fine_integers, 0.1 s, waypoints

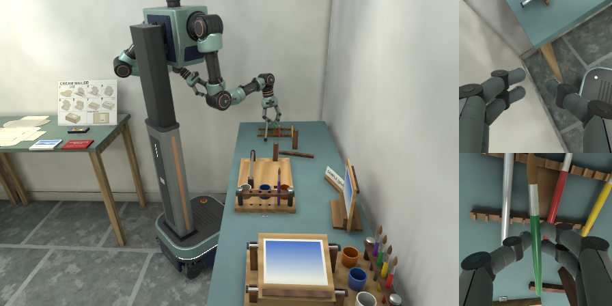R 414 -286 85, 4 -19 -98, 83 -54 14, 5, tips 0 -11 145, 12 11 146, -12 12 146. L 284 154 191, 44 -57 -70, -90 -27 -34, 22, tips 0 20 146, 12 -19 147, -12 -19 146. Base. Camera -733 -1390 767, 53 70 -48, 78 -63 -6
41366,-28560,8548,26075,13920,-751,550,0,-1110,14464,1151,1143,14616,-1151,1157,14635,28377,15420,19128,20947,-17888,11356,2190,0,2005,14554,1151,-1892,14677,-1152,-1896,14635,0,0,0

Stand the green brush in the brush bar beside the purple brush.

37956,-31729,12069,24014,16754,-2445,0,0,812,13517,1151,-390,13887,-1152,-492,13876,28325,15348,19165,20952,-17897,11358,2163,0,1977,14572,1152,-1885,14672,-1152,-1906,14630,-14,-2,2
